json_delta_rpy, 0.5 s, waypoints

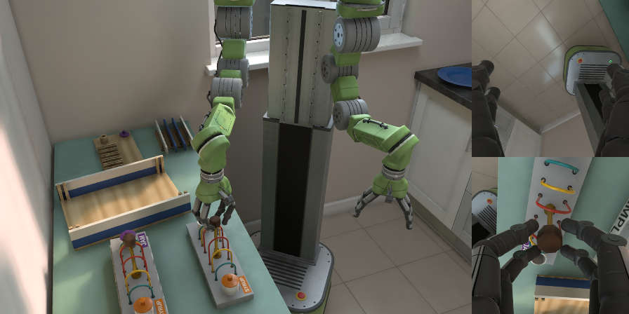R 602 -60 164, 0 0 -100, 84 -55 0, 25, tips 18 -21 146, 18 20 147, -18 20 146, -18 -20 146. L 370 379 127, 0 0 -100, 0 -100 0, 126, tips 18 74 147, 18 -74 147, -18 -74 147, -18 74 147. Base. Camera 1428 335 974, -78 -31 -55, -36 93 -1

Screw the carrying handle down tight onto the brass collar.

{"right": {"position": {"x": 0.0, "y": 0.1, "z": 0.0}, "rotation": {"roll": 0.0, "pitch": 0.0, "yaw": -0.3}, "grip": 0.09, "thumb": {"thumb_x": 0.0, "thumb_y": 7.7, "thumb_z": 0.0}, "index": {"index_x": 0.0, "index_y": -7.3, "index_z": 0.0}, "middle": {"middle_x": 0.0, "middle_y": -5.6, "middle_z": 0.0}, "ring": {"ring_x": 0.0, "ring_y": 7.3, "ring_z": 0.0}}, "left": {"position": {"x": 0.2, "y": -0.1, "z": 0.3}, "rotation": {"roll": 0.1, "pitch": -0.1, "yaw": 0.0}}, "base": {"forward": -0.2, "left": 0.0, "turn_left": 0.0}}
